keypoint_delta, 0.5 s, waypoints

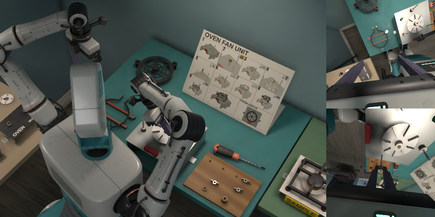R 66 1405 974, 51 81 -30, 50 1 87, 18. L -260 1235 1145, 0 100 0, 69 0 -73, 128. Base. Camera 2419, 1 79 62, 100 -1 0

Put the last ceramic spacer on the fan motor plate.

R500516501508500515490499483 B500500500
